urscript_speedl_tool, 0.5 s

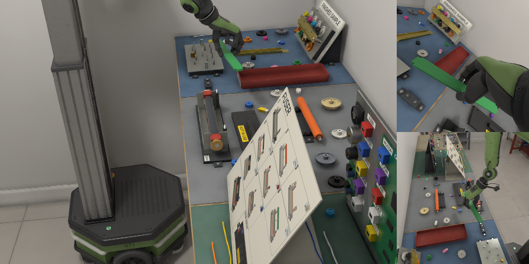R 54 681 1563, -1 100 0, 97 1 26, 24, tips 15 27 124, 24 66 125, 7 66 125, -10 43 55. Base. Camera 843, -3 53 85, 100 6 0

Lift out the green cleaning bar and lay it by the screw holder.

speedl(in_tool([0.000, 0.000, 0.100, 0.00, 0.00, 0.00]), a=5)
rq_move(231)
set_thumb([0.000, 0.000, 0.000])
set_index([0.000, 0.000, 0.000])
set_middle([0.000, 0.000, 0.000])
set_ring([0.000, 0.000, 0.000])
set_base([0.000, 0.000, 0.000])
